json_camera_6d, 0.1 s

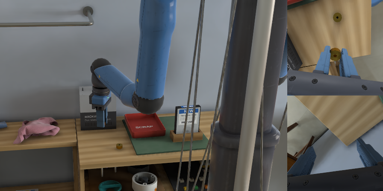R 446 -63 1835, -3 88 47, -93 -20 31, 94. L -163 105 1627, -2 93 37, -21 36 -91, 24. Base. Camera 813, 3 -93 -37
{"right": {"position": [0.446, -0.063, 1.835], "rotation": [-0.371, 0.422, -0.827, -0.928, -0.199, 0.315], "gripper": 0.094}, "left": {"position": [-0.163, 0.105, 1.627], "rotation": [0.977, 0.098, -0.190, -0.213, 0.357, -0.910], "gripper": 0.024}, "base": [0.000, 0.000, 0.000]}

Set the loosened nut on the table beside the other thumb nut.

{"right": {"position": [0.445, -0.063, 1.836], "rotation": [-0.371, 0.422, -0.828, -0.928, -0.198, 0.315], "gripper": 0.094}, "left": {"position": [-0.156, 0.155, 1.630], "rotation": [0.935, 0.149, -0.323, -0.355, 0.337, -0.872], "gripper": 0.012}, "base": [0.000, 0.000, 0.000]}
